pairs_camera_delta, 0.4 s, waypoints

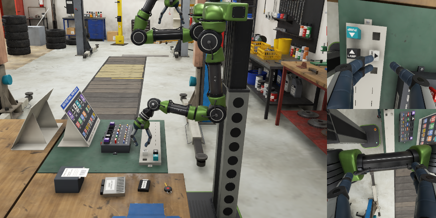R 48 -545 1972, -1 94 33, -100 0 -3, 126, tips 0 -75 146, 12 74 147, -12 74 147. L -124 195 1788, -2 99 15, -100 -2 -3, 36, tips 0 27 145, 12 -26 147, -12 -26 146. Base. Camera 1647, 2 -94 -33

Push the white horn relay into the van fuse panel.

R: position x=-1 y=+0 z=+0 | L: position x=+21 y=+32 z=-1 rotation rx=-1.1 ry=-0.3 rz=-0.7 grip=+1 thumb thumb_x=+0 thumb_y=+0 thumb_z=+0 index index_x=+0 index_y=+0 index_z=+0 | base forward=+0 left=+0 turn_left=+0.0
